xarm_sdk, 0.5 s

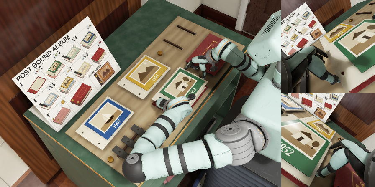R 408 -110 54, 0 24 -97, 100 0 0, 55, tips 13 -6 104, 13 87 104, 6 36 62. L 409 114 52, 1 -24 -97, -100 0 -1, 49, tips 13 4 103, 13 -78 106, 5 -37 62. Base. Camera -5 711 1226, 38 -42 -82, -80 -60 -6
right.set_servo_cartesian([407.9, -110.3, 54.1, 179.7, -13.9, 90.1])
right.set_gripper_position(576)
right.move_thumb(12.9, -5.6, 103.5)
right.move_index(12.7, 87.3, 104.4)
right.move_middle(5.7, 36.1, 62.0)
left.set_servo_cartesian([408.5, 114.3, 52.0, -179.6, -13.7, -89.9])
left.set_gripper_position(519)
left.move_thumb(12.6, 4.4, 103.2)
left.move_index(13.0, -78.0, 106.0)
left.move_middle(5.5, -36.9, 62.5)
base.move(0.0, 0.0, 0.0)

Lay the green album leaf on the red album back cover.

right.set_servo_cartesian([405.4, -108.9, 46.6, 179.4, -14.4, 89.8])
right.set_gripper_position(558)
right.move_thumb(20.9, -4.0, 104.4)
right.move_index(14.9, 85.6, 105.3)
right.move_middle(5.7, 36.1, 61.9)
left.set_servo_cartesian([405.8, 111.4, 46.7, -179.2, -13.4, -90.5])
left.set_gripper_position(493)
left.move_thumb(18.1, 4.2, 104.1)
left.move_index(15.0, -74.5, 107.1)
left.move_middle(5.7, -36.9, 62.6)
base.move(0.2, 0.0, 0.0)
